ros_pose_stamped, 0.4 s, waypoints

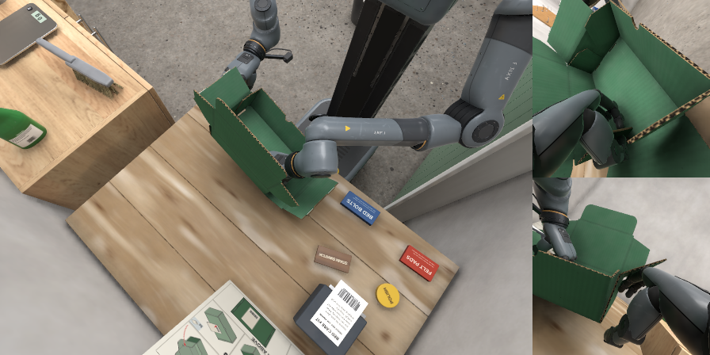R 452 -174 94, 66 14 -74, 73 13 67, 70, tips 17 3 123, 27 89 125, 6 90 125, -16 90 121. L 535 38 18, 24 4 -97, -14 99 1, 0, tips 14 -28 110, 24 -45 103, 6 -45 64, -14 -43 56. Base. Camera 733 213 754, -24 -24 -94, -67 75 -2
right_pose: {position: {x: 0.4521, y: -0.1736, z: 0.0938}, orientation: {x: 0.597, y: 0.716, z: 0.284, w: 0.224}}
right_gripper: {position: 0.0696}
right_thumb: {thumb_x: 0.0170, thumb_y: 0.0034, thumb_z: 0.1233}
right_index: {index_x: 0.0274, index_y: 0.0889, index_z: 0.1249}
right_middle: {middle_x: 0.0056, middle_y: 0.0900, middle_z: 0.1245}
right_ring: {ring_x: -0.0165, ring_y: 0.0901, ring_z: 0.1206}
left_pose: {position: {x: 0.5345, y: 0.0384, z: 0.0184}, orientation: {x: -0.068, y: 0.990, z: 0.013, w: 0.124}}
left_gripper: {position: 0.0002}
left_thumb: {thumb_x: 0.0137, thumb_y: -0.0281, thumb_z: 0.1098}
left_index: {index_x: 0.0238, index_y: -0.0447, index_z: 0.1035}
left_middle: {middle_x: 0.0056, middle_y: -0.0448, middle_z: 0.0636}
left_ring: {ring_x: -0.0136, ring_y: -0.0429, ring_z: 0.0560}
base: {forward: 0.0000, left: 0.0000, turn_left: 0.000}

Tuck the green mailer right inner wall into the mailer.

right_pose: {position: {x: 0.4531, y: -0.1771, z: 0.0824}, orientation: {x: 0.585, y: 0.733, z: 0.271, w: 0.219}}
right_gripper: {position: 0.0707}
right_thumb: {thumb_x: 0.0170, thumb_y: 0.0037, thumb_z: 0.1233}
right_index: {index_x: 0.0273, index_y: 0.0911, index_z: 0.1250}
right_middle: {middle_x: 0.0056, middle_y: 0.0902, middle_z: 0.1245}
right_ring: {ring_x: -0.0160, ring_y: 0.0900, ring_z: 0.1206}
left_pose: {position: {x: 0.5308, y: 0.0325, z: 0.0063}, orientation: {x: -0.058, y: 0.990, z: 0.035, w: 0.122}}
left_gripper: {position: 0.0000}
left_thumb: {thumb_x: 0.0204, thumb_y: -0.0518, thumb_z: 0.0989}
left_index: {index_x: 0.0230, index_y: -0.0356, index_z: 0.0983}
left_middle: {middle_x: 0.0056, middle_y: -0.0443, middle_z: 0.0640}
left_ring: {ring_x: -0.0135, ring_y: -0.0430, ring_z: 0.0560}
base: {forward: 0.0000, left: 0.0000, turn_left: 0.001}
